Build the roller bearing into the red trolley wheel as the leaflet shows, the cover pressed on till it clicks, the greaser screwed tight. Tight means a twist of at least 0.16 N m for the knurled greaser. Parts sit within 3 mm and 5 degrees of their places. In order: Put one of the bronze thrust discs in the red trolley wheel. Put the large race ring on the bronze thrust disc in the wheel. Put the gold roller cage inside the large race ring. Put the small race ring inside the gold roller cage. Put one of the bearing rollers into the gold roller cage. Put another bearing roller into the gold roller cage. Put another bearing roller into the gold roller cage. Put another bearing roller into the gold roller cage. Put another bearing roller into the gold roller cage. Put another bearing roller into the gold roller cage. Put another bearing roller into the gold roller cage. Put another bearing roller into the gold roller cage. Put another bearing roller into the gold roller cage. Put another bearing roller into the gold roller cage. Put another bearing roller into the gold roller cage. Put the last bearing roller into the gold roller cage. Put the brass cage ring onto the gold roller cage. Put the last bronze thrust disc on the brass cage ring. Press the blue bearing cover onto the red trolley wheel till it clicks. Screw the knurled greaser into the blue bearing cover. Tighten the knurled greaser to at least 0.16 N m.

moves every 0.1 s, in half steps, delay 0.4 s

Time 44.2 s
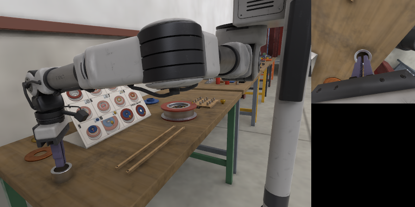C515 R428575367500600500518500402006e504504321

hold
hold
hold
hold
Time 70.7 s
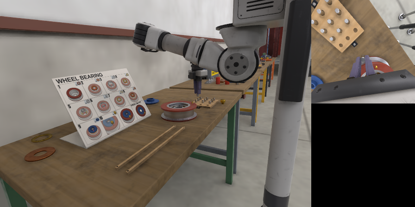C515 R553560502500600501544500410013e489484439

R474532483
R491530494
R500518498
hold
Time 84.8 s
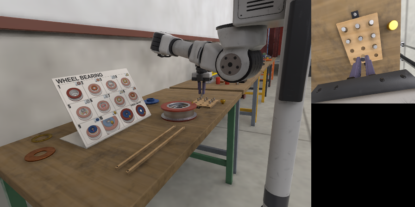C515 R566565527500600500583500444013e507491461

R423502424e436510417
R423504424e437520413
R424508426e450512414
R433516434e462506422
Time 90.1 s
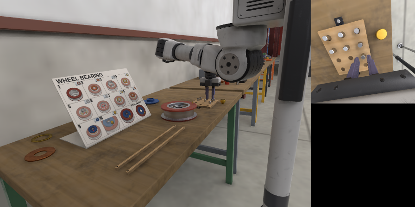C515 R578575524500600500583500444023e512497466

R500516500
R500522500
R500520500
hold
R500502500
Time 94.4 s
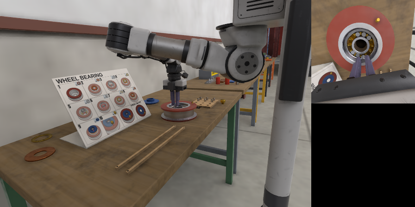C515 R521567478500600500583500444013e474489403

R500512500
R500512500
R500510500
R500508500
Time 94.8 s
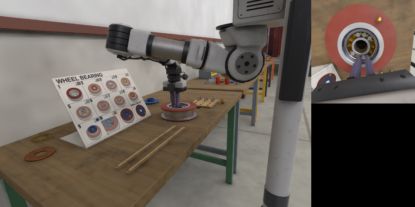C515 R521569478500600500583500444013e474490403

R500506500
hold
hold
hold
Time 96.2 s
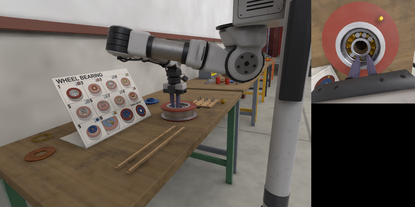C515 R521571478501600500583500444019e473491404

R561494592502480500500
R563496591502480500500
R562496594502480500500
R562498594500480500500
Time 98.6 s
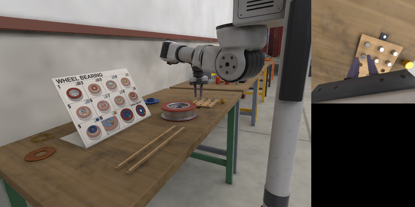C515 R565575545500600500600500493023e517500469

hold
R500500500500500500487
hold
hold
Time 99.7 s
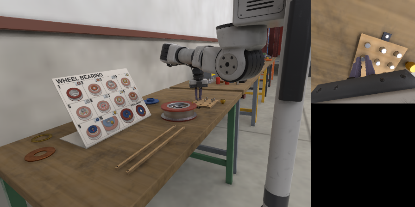C515 R565579544500600500600500493013e517502470

R483438475500500500497
R467450456500500500506
R453462438
R442474426
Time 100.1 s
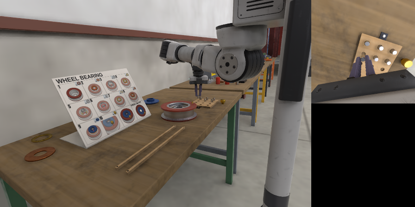C515 R565572544500600500600500493013e516500469

R439484421
R436492417
R436498415
R436502415
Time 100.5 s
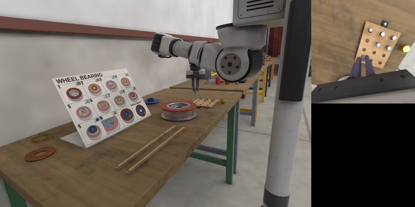C515 R557562534500600501600500493013e507492461

R436504415
R436506415
R436508417e453502412
R444516428496500501500
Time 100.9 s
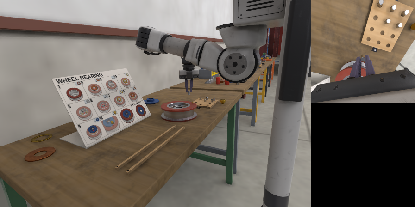C515 R544560516500600501600500493013e493487446

R455524442
R475528466
R489526488
R498518498
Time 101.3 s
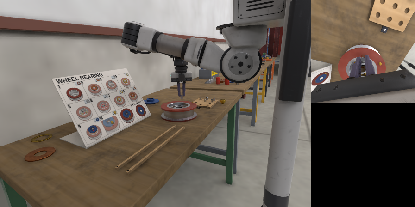C515 R531561499500600501600500493013e482485427

hold
hold
hold
hold
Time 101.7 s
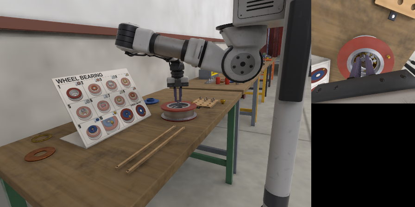C515 R526567493500600500600500493013e478487419

R500504500502500500500
R500506500
R500510500
R500510500
R500512500
R500510500
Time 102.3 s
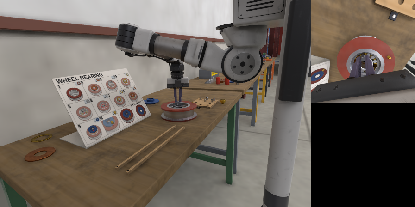C515 R526567493500600500600500493013e478488419

R500510500
R500510500
R500512500
R500508500
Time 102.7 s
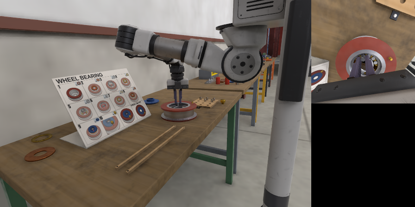C515 R526569493500600501600500493013e478489419

R500504500
hold
hold
hold
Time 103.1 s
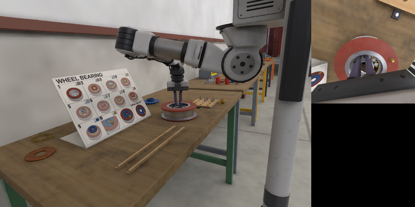C515 R526572493500600501600500493013e478490419

R500500500500500500514
R500500500500500500506
hold
hold
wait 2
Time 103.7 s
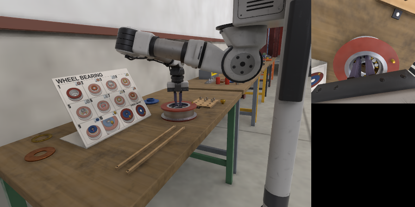C515 R526572493500600501600500493013e478490420

R500490500
R500470500
R515462511500500500504
R537466533
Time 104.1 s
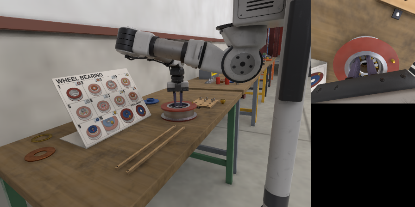C515 R526572493500600501600500493019e478490420

R558478556
R571488569
R578494574
R581496575
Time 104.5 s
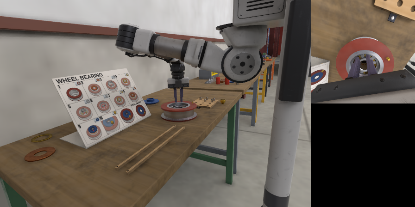C515 R528567495500600501600500493019e478488420

R581498575
R580500573
R578504574
R578508574
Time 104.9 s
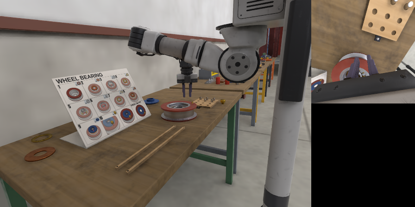C515 R543564509500600500600500493023e486488437

R576516572
R573528569502500498500
R558538554
R535544534502500500500
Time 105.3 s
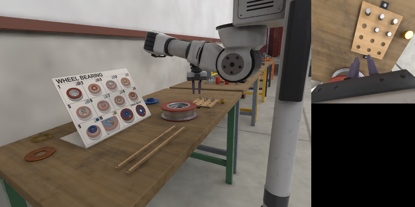C515 R560565525500600500600500493023e500490455

R514536518
R504518507
R500504502
hold
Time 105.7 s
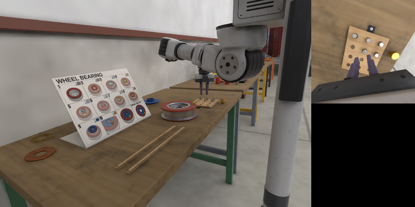C515 R573571537500600499600500493023e515496468

hold
R500506500
R500514500
R500522500
R500524500
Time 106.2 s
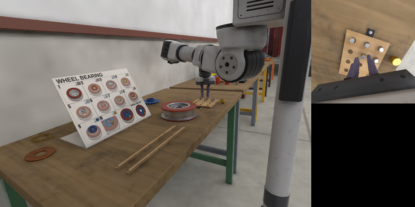C515 R574575539500600500600500493023e518499470

R500516500
hold
hold
R500498500500500500487
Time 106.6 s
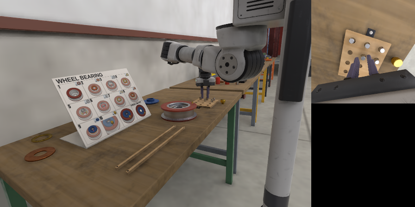C515 R574577539500600500600500493023e518501470

hold
R500500500
hold
R500496500
R500472500
R500446498500500500497
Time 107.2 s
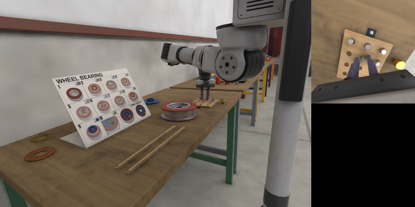C515 R574579539500600500600500493022e518502470

R491436487500500500497
R481438475500500500497
R462448453500500500506
R445460432
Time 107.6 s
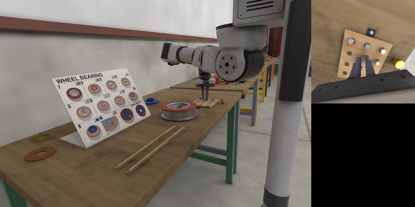C515 R574577539500600500600500493013e518501470

R437474419498500500500
R434486415
R431494414
R431498414
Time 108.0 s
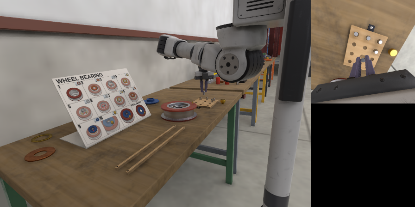C515 R570564533500600501600500493013e512493465

R431500414
R431502414
R429504412
R429504412
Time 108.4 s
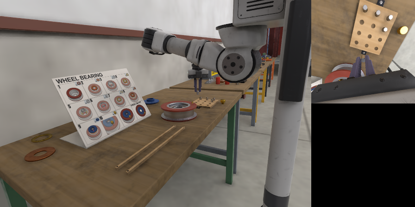C515 R557560516500600501600500493013e496487449

R431506414498500500500
R434508415
R440516424
R451522439
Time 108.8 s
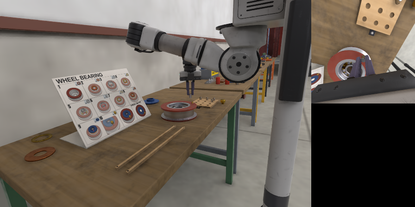C515 R542560498500600501600500493013e484484430

R472528465
R489526488
R498518498
hold
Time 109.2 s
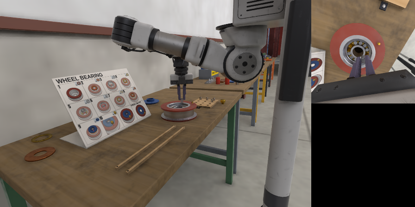C515 R528562481500600501600500493013e477483408

hold
hold
R500502502
R500504502498500498500
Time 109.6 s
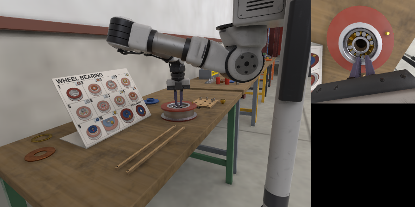C515 R525567476500600500600500493013e475485403

R500506502
R500510500
R500510500
R500510500
R500510500
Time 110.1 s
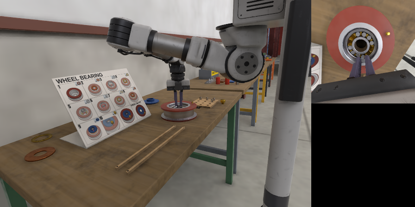C515 R525567476500600500600500493013e475486404

R500510500
R500510500
R500510500
R500508498
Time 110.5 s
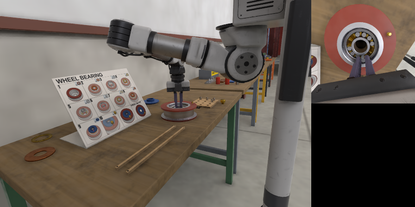C515 R525569476501600500600499493013e475487405

hold
hold
R500500500
hold
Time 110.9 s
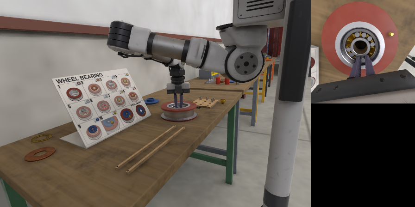C515 R525572476501600499600499493013e475488405

R500500500500500500514
R500500500500500500506
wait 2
R500490500
R500472500
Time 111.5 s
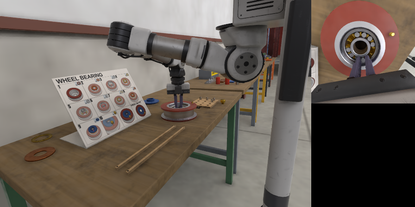C515 R525572476501600500600499493013e474488405

R513462512500496500504
R538468535500490500500
R563480559500486500500
R576488572500482500500
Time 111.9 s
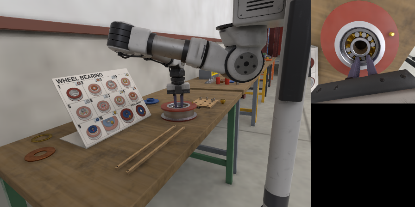C515 R525571476501600500600499493019e475488405

R581492577502480500500
R581496577502480500500
R581498577500480500500
R581498577500480500500
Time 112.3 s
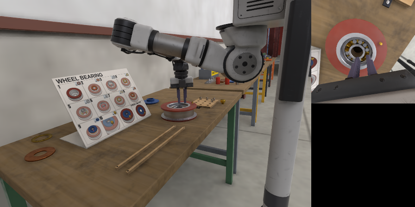C515 R532565483501600499600499499019e477484414

R583500577502482500500
R583500577502482500500
R581504579502480500500
R581508579502480500500
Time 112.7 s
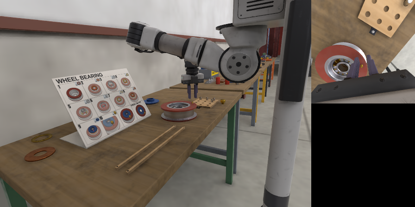C515 R549564499500600499599500514023e487484436

R579516576502480500500
R576526570502482500500
R559538557502484500500
R538544537502486500500
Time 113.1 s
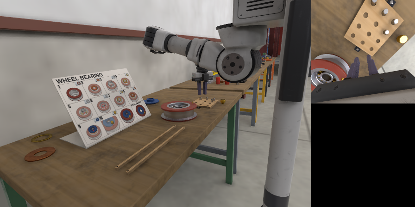C515 R566564516500600499596500527023e502486455

R516538519
R506518507
R500506502502498500500
hold
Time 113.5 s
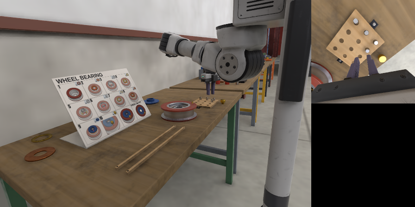C515 R582570530500600499592500540023e518492468

R498500500
R498502498
R499510496
R499518494
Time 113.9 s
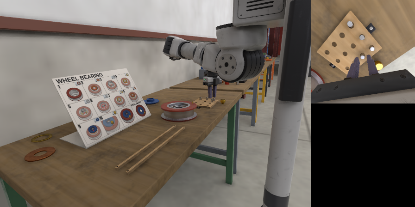C515 R584575532500600500590500544023e521495471

R499524496
R500520500
hold
R500502500
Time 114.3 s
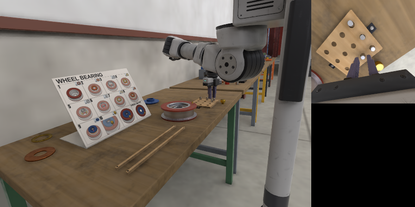C515 R584576532500600500590500544023e520496470

R500500500500502500487
hold
R500500500500500500500
hold
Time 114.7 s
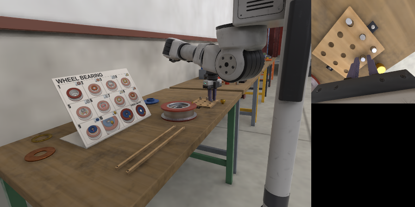C515 R584579532500600500590500544023e520497471

R500496500
R500472500
R498446498500500500497
R486432491500500500497
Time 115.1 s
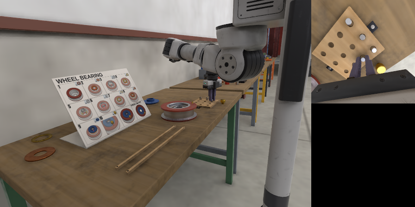C515 R584579532500600500590500544013e520497471

R469436480500500500497
R443446463500500500497
R420460449498500500506
R406476440
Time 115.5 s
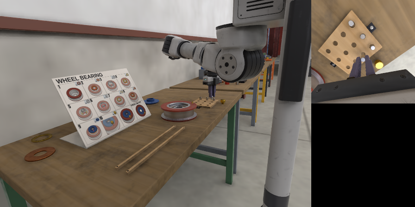C515 R583572531500600500590500544013e520494470

R402486438e417488425
R401494436e422490420
R401500436
R399502437
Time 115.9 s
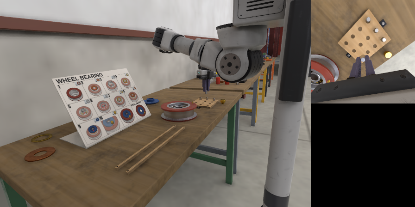C515 R573562525500600501590500544013e510486461

R399504437e435514411
R402504438e434532407
R404508440e447526411
R414516446e461514418
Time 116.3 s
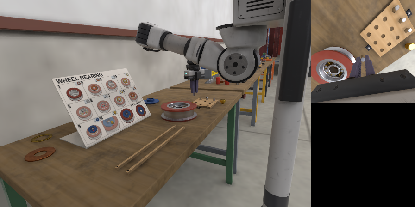C515 R552560511500600500590500544013e493483444

R429524453e472512432
R458528472
R484528491
R500516500
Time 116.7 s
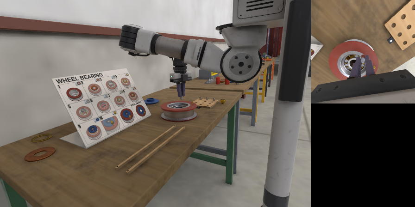C515 R529561497501600501590499544013e480487424

R502506502
hold
hold
hold
